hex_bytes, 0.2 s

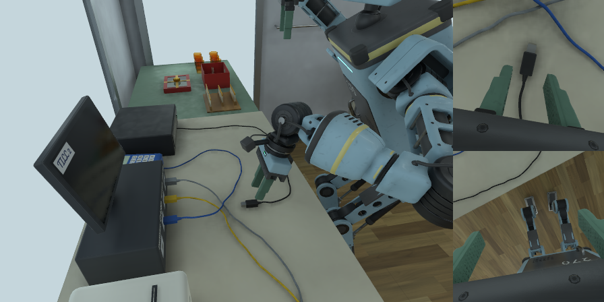R 173 158 882, 0 100 0, 7 0 100, 110. L 68 472 525, -33 94 -4, -11 1 99, 38. Camera 528, -2 56 83, 100 3 0

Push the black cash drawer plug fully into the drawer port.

8008008008008008000007EC7F88D7800800800A7F
